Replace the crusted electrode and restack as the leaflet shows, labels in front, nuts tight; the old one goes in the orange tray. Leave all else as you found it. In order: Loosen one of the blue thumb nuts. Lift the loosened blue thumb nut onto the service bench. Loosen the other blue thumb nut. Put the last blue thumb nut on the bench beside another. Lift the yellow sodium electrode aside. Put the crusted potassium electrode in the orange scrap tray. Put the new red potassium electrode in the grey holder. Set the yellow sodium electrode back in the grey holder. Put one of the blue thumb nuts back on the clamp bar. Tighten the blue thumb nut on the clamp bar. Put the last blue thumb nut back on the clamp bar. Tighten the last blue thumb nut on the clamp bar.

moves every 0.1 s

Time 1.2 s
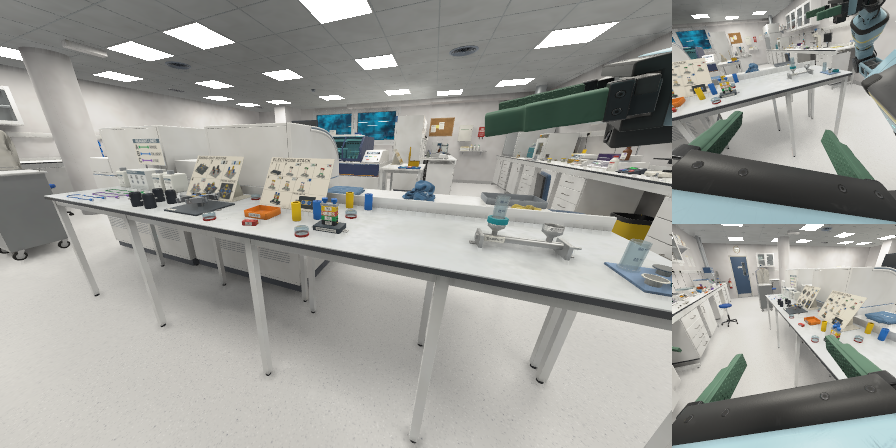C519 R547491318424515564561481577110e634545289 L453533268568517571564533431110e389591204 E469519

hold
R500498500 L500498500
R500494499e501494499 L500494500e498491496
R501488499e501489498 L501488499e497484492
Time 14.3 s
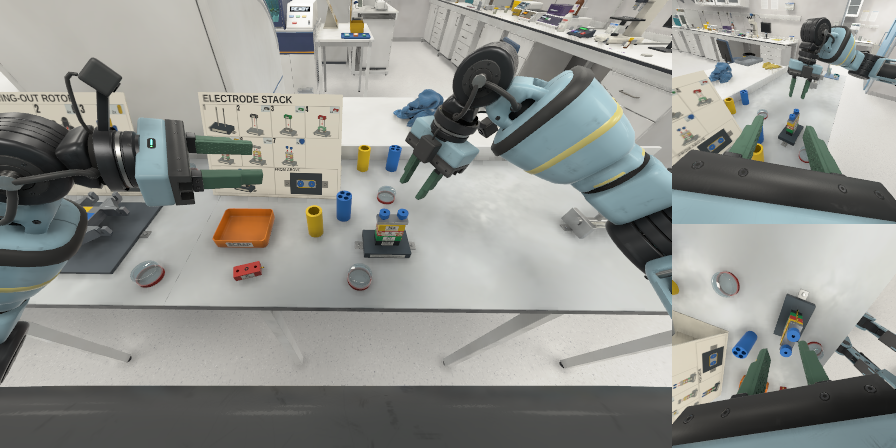C549 R543576343482598505548513413040e606551291 L471548325584531545543514411056e379581265 E500549

R496514498494510487500e485485510 L476545519489487505500
R500510499496509488500e489483507 L475545516489487505500
R501507499498507491500e492486505 L474546514490487505500
R502503500499505494500e495489503 L473545511491488506500
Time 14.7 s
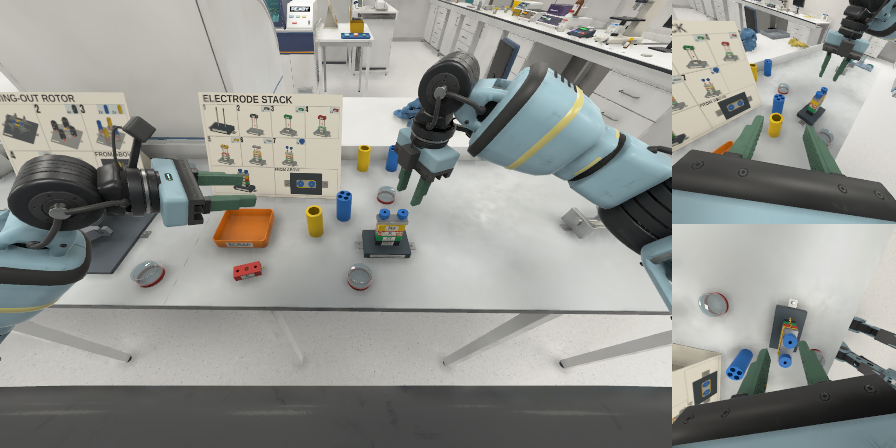C549 R542580342498600501538501407040e601545294 L459568332572544554558504419056e375584256 E500549

R501503500499503496500 L474544508490489506500
L475540505491489506500
L480531503494491505500
L487521501496495503500
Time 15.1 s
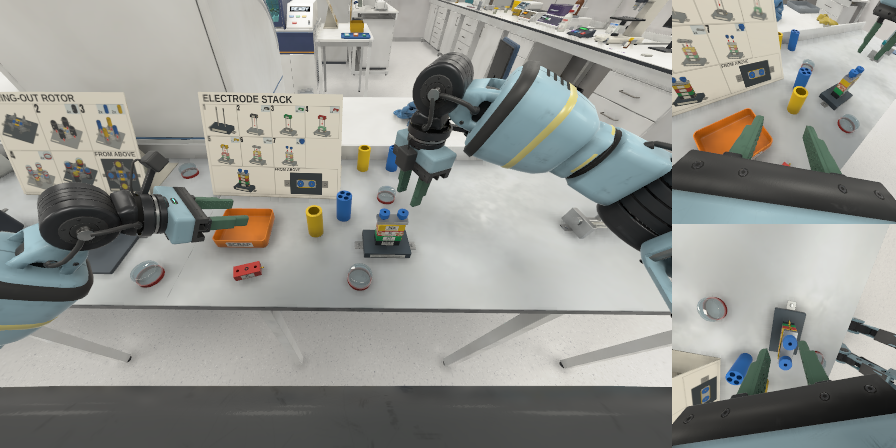C549 R542580342500600500536500407040e600543295 L450584334560556557569500428056e371584248 E500549

L493511501497497502500
L497504500
hold
hold
R499507497500500501492
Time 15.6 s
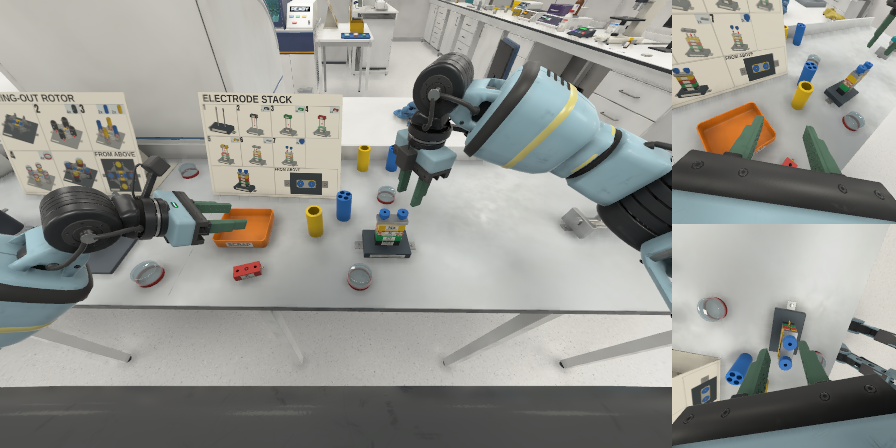C549 R542580342500600500536500407040e600543295 L448586334558558557570500429056e371584247 E500549

R498514495
R498520494
R497523494
R498521496
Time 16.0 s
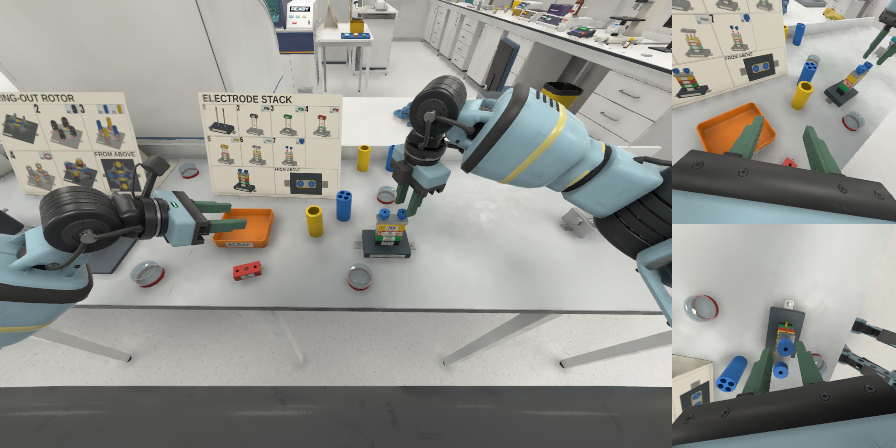C549 R541588340500600500536500407032e601548294 L448586334558558557570500429056e371584247 E500549

R500515499
R500508500
hold
R500500500
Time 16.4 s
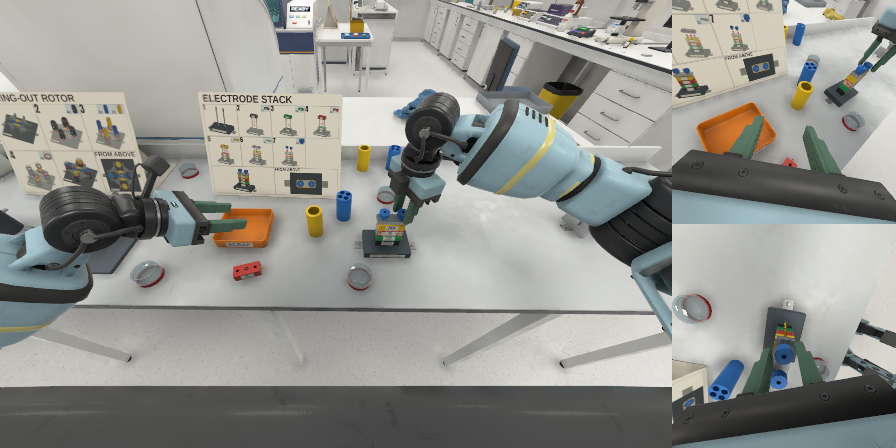C549 R541592340500600500536500407032e602550294 L448586334558558557570500429056e371584247 E500549

hold
R500500500500501500468
hold
R500500500500500500500
hold
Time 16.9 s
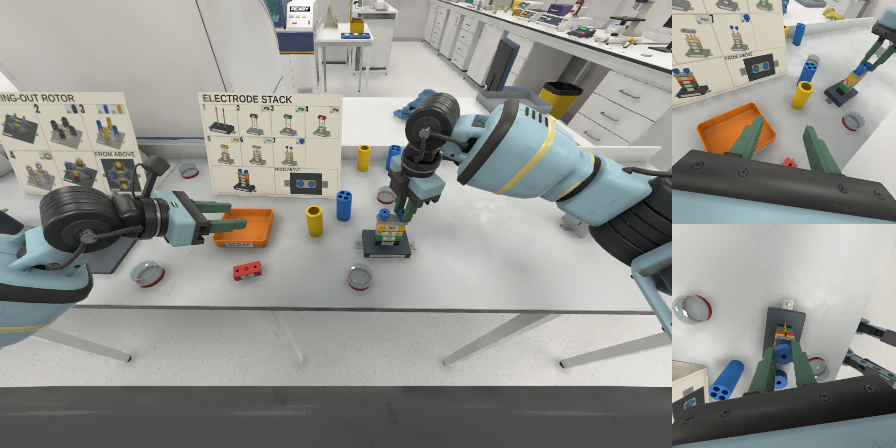C549 R541593340500600500536500407022e602550294 L448586334558558557570500429056e371584247 E500549

R500500500500496500500
R500500500500477500500
R500500500500456500500
R500500500500447500500
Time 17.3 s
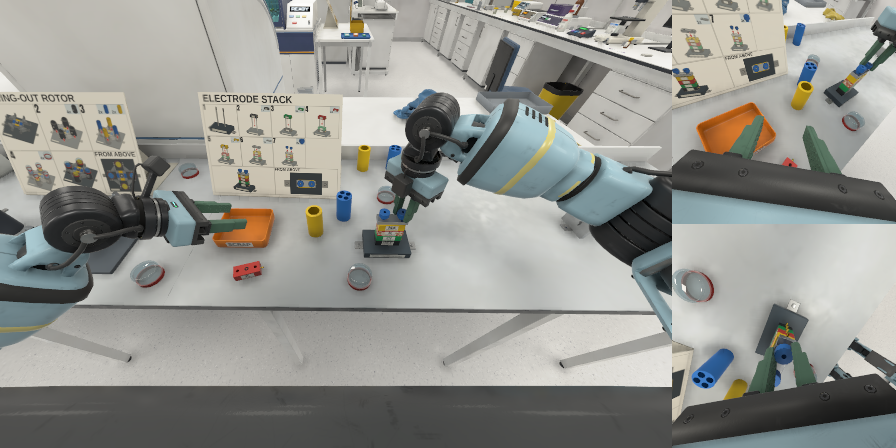C549 R541593340499600500565500424022e602550294 L448586334558558557570500429056e371584247 E500549

R500500500500446500500
R500500500500445500500
R500500500500445500500
R500500500500445500500
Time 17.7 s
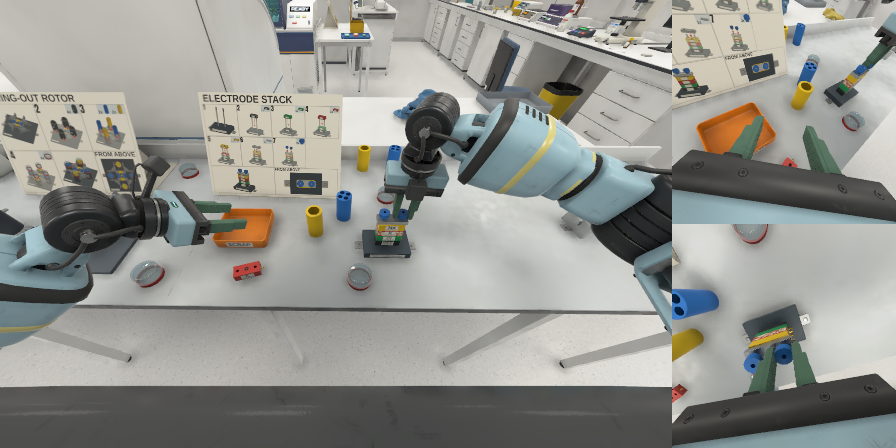C549 R541592340499600500600501496022e602549294 L448586334558558557570500429056e371584247 E500549

R500500500500445500500
R500500500500445500500e501495500
R500500500500445500500
R500500500500446500500
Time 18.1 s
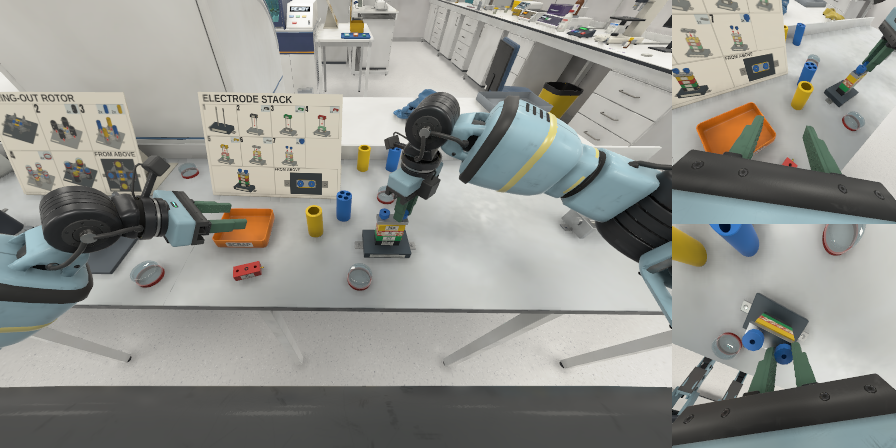C549 R541592340500600500571500571022e602547294 L448586334558558557570500429056e371584247 E500549

R500500500500446500500
R500500500500445500500
R500500500500445500500
R500500500500445500500
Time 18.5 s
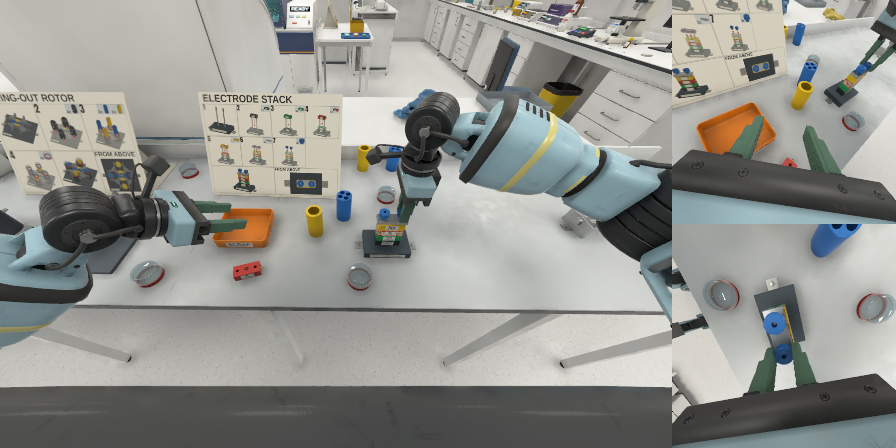C549 R541592340500600500497500600022e602547294 L448586334558558557570500429056e371584247 E500549

R500500500500445500500
R500500500500446500500
R500500500500445500500
R500501500500445500500
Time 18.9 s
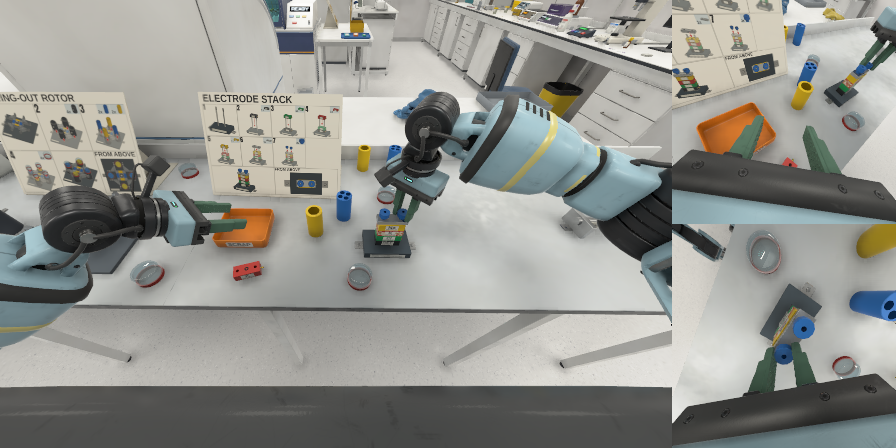C549 R541592340500600500424500565022e602547294 L448586334558558557570500429056e371584247 E500549

R500501500500445500500
R500501500500445500500e501496499
R500501500500445500500
R500501500500445500500
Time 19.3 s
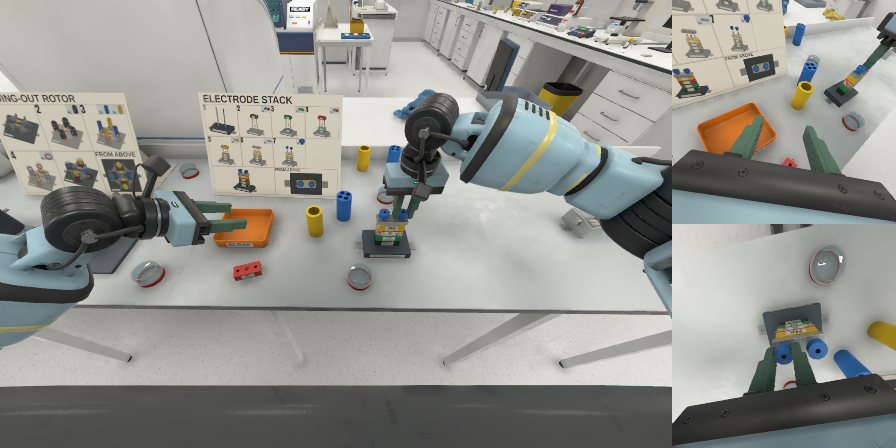C549 R541593340500600500401500488022e602546294 L448586334558557557570500429056e371584247 E500549

R501501500500448500500
R501500500500462500500
R501500500500477500500
R500500500500489500500
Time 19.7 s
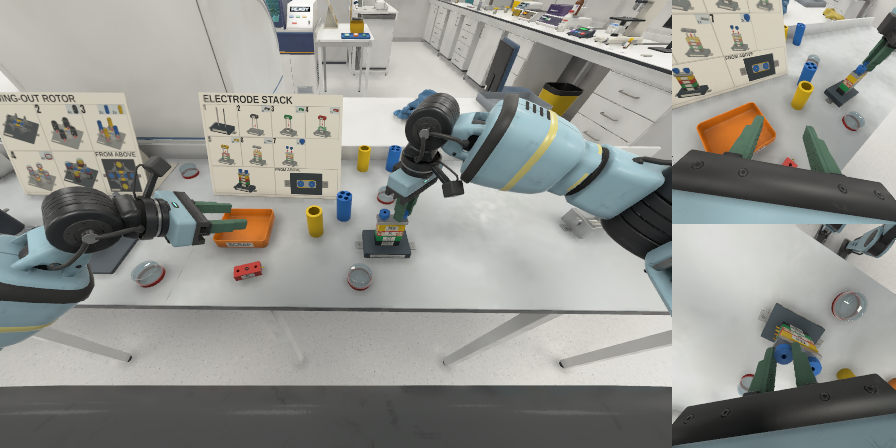C549 R541593340500600500424500435022e602546294 L449586334558558557570500429056e371584247 E500549

hold
hold
R501500500500500500510
hold
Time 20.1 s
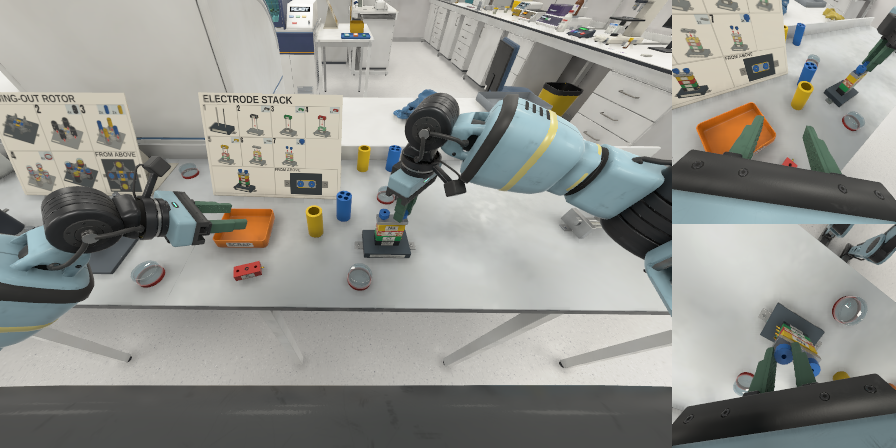C549 R541593340500600500426500433024e602546294 L448586334558558557570500429056e371584247 E500549

hold
hold
R499500500500501500500
R499500500500507500500
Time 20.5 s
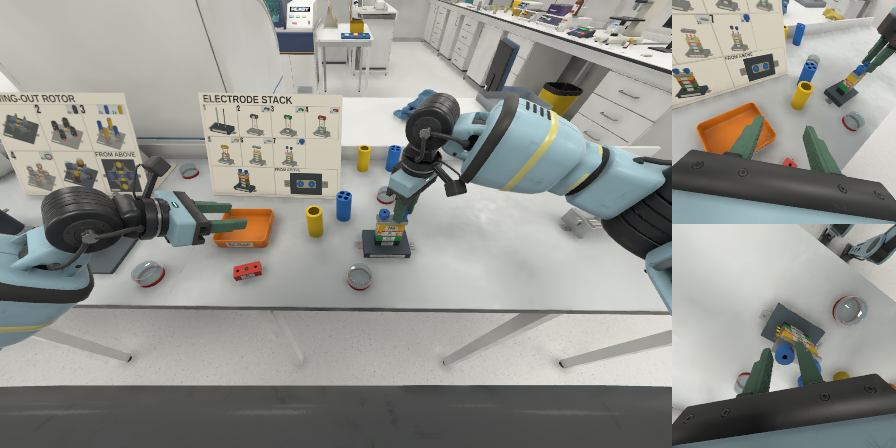C549 R541593340500600500425500433032e602546294 L448586334558558557570500429056e371584247 E500549

R500500500500516500500
R500500500500531500500
R500500500500545500500
R500500500500551500500
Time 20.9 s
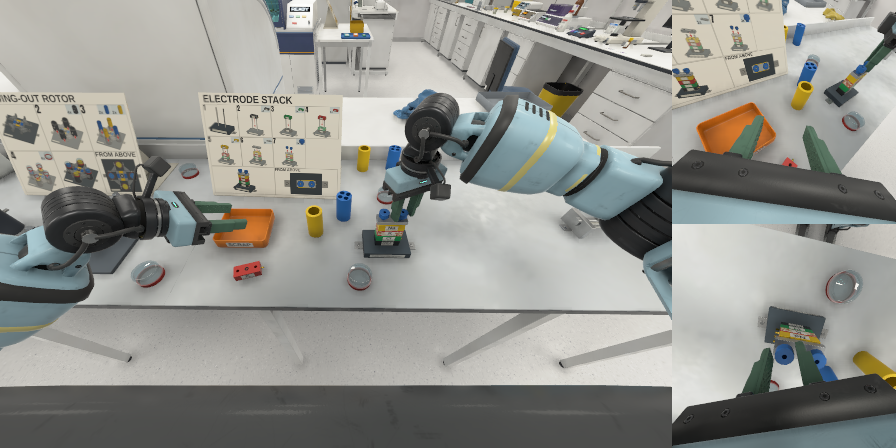C549 R541593340500600500404500472032e602546294 L448586334558558557570500429056e371584247 E500549

R500500500500552500500
R500500500500552500500e501498500
R500500500500552500500
R500500500500552500500
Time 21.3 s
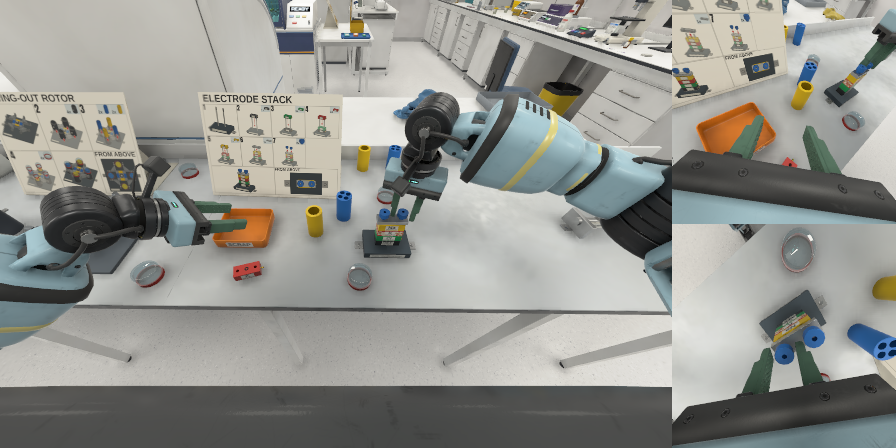C549 R541592340500600500412500548032e602546294 L448586334558558557570500429056e371584247 E500549

R500499500500552500500
R500500500500552500500
R500500500500552500500
R500501500500553500500
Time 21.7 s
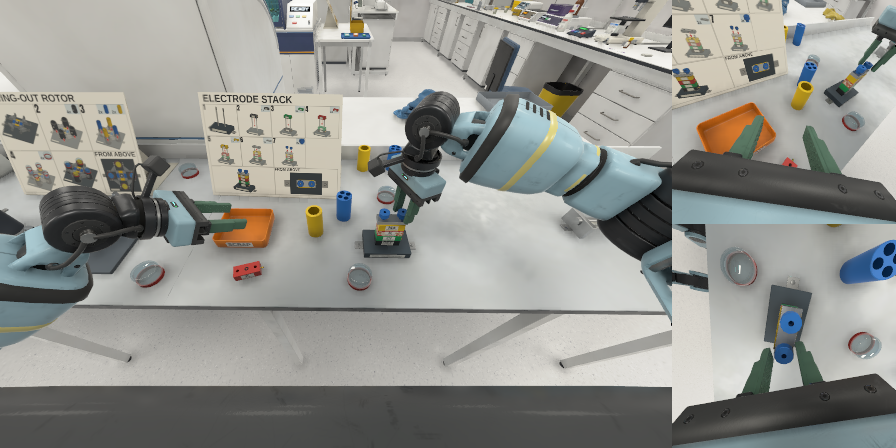C549 R541592340500600500472500596032e602547294 L448586334558558557570500429056e371584247 E500549

R500501500501553500500
R500500500501552500500
R500499500500552500500e500498500
R500500500500552500500
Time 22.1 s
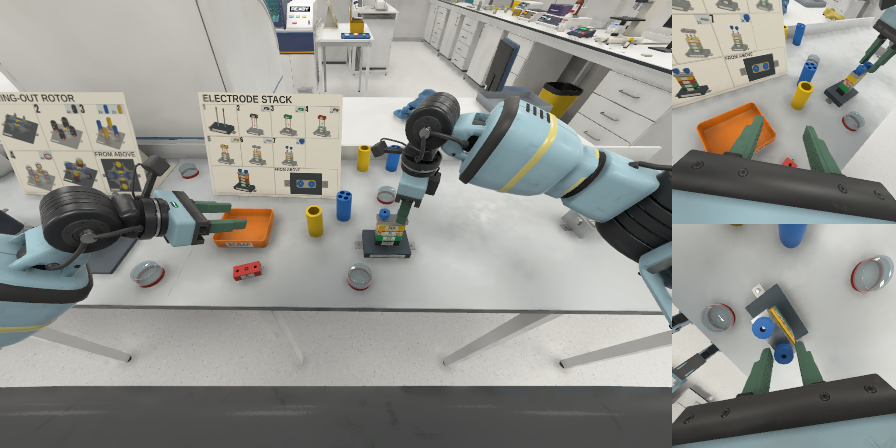C549 R541592340500600500549500587032e602547294 L448586334558558557570500429056e371584247 E500549

R500500500500552500500
R500500500500553500500
R500500500500552500500
R500500500500552500500
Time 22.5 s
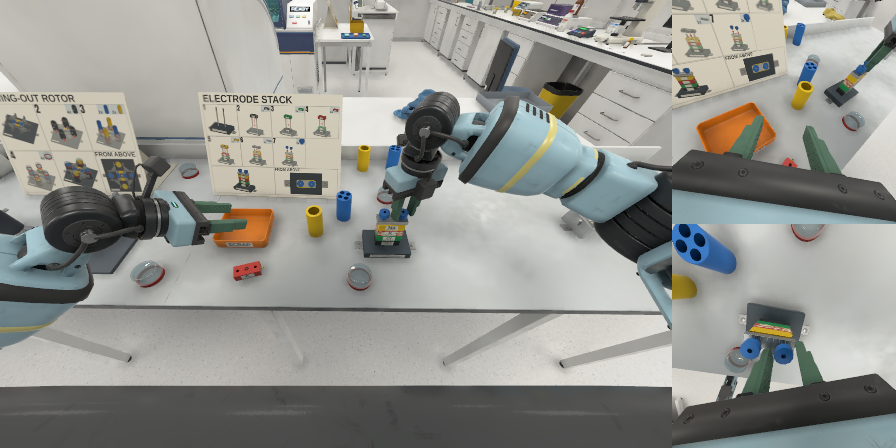C549 R541592340500600500596500527032e602548294 L448586334558558557570500429056e371584247 E500549

R500500500500552500500
R499500500500552500500
R500500500500552500500
R500500500500553500500e500499500
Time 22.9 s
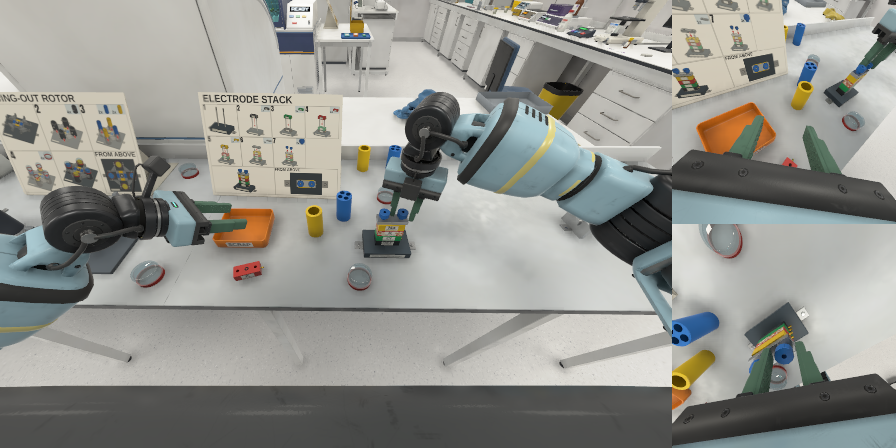C549 R541592340499600500587500451032e602550294 L448586334558558557570500429056e371584247 E500549

R500500500500552500500
R500500500500552500500
R500501500500551500500
R500500500500544500500
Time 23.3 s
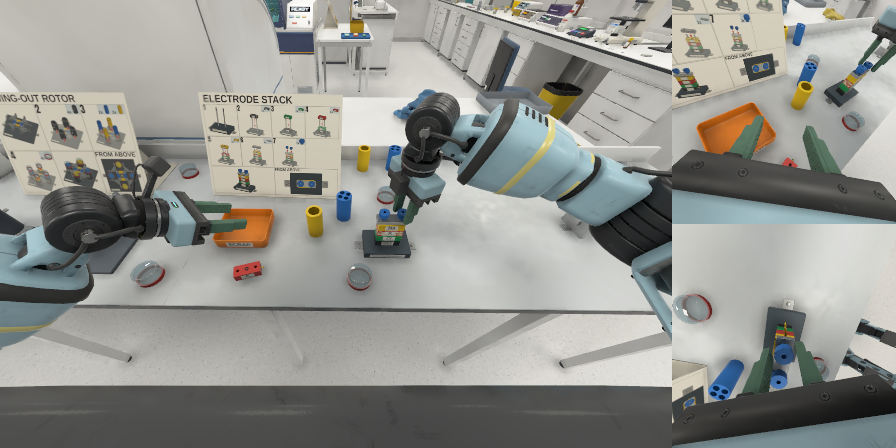C549 R541593340499600500527500404032e602550294 L448586334558558557570500429056e371584247 E500549

R500500500500534500500
R500500500500519500500
R500500500500507500500
hold
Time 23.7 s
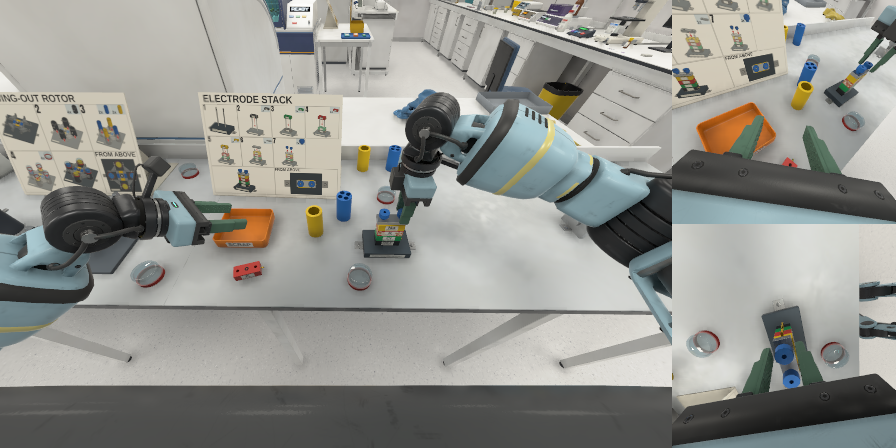C549 R541592340500600500494500400032e601551294 L448586334558558557570500429056e371584247 E500549

R500500500500500500468
hold
hold
hold
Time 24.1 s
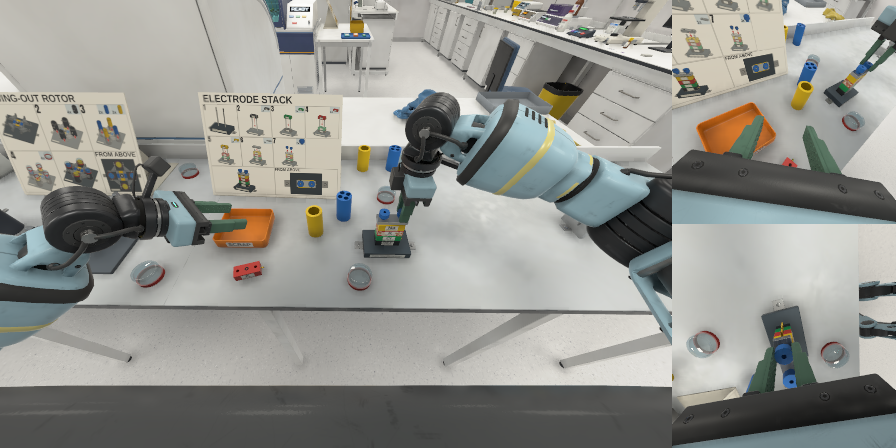C549 R541592340500600500494500400022e601551294 L448586334558558557570500429056e371584247 E500549

R500500500500496500500
R500500500500477500500
R500500500500456500500
R500500500500447500500
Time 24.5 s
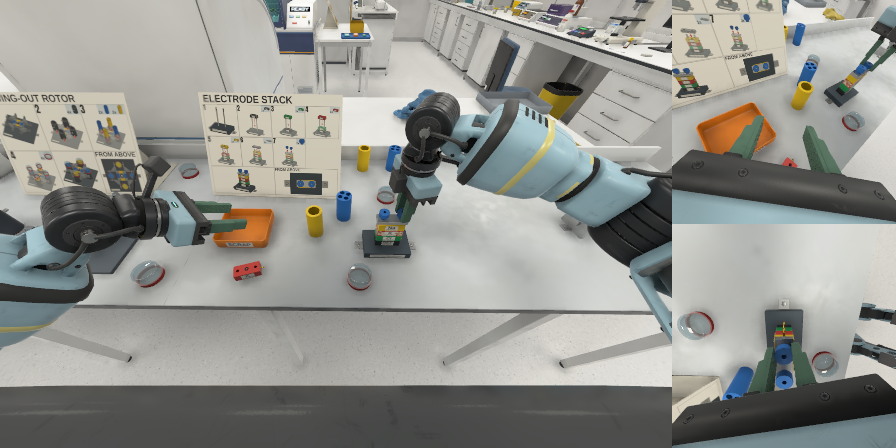C549 R541592340500600500528500404022e602550294 L448586334558558557570500429056e371584247 E500549

R500500500500445500500
R500500500500445500500
R500500500500445500500
R500500500500445500500e501494500
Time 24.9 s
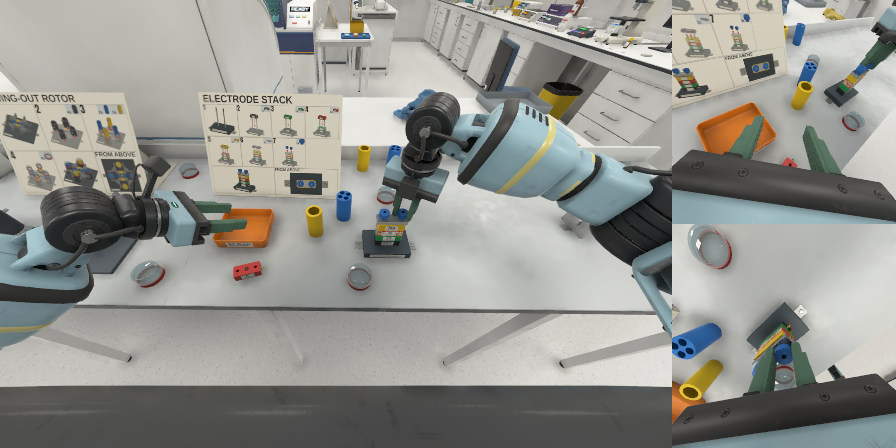C549 R541592340499600500590501456022e602550294 L448586334558558557570500429056e371584247 E500549

R500500500500445500500
R500500500500445500500
R500500500500445500500
R500500500500446500500
